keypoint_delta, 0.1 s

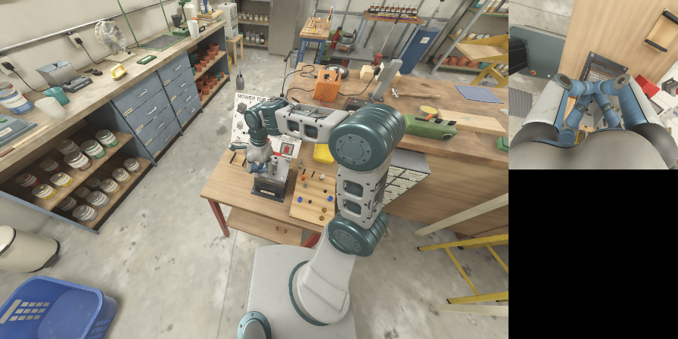R 16 568 435, 0 100 1, 64 -1 76, 7, tips 0 -10 152, 11 0 154, 0 16 155, -15 0 155. Base. Camera 748, 0 80 60, 100 0 0

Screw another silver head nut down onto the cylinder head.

R500501501505499504497499494t500524481i460500461m500454457r543500461 B500500500
